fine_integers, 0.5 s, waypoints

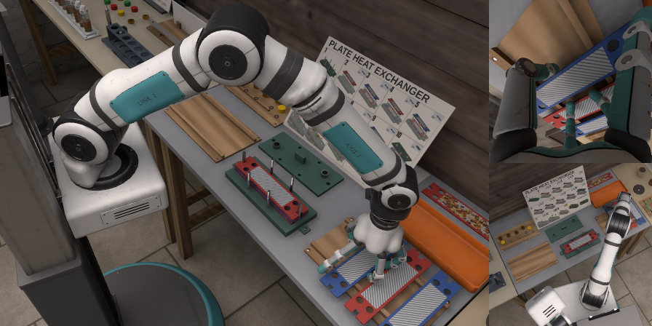R 549 -346 38, 0 0 -100, 19 -98 0, 68, tips 0 -42 147, 109 -35 132, 25 35 147, -25 34 146, -112 -37 129. Base. Camera 50 -701 886, 31 63 -71, 90 -43 2
54866,-34612,3823,-31243,-3044,-5,6840,0,-4221,14651,10932,-3521,13250,2515,3453,14693,-2452,3370,14625,-11236,-3681,12918,0,0,0

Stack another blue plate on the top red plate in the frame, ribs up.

54896,-34632,2680,-31258,-3057,-33,6135,0,-3721,14651,11294,-3634,12881,2207,2983,14673,-2154,3039,14712,-11204,-3636,12958,0,-1,0
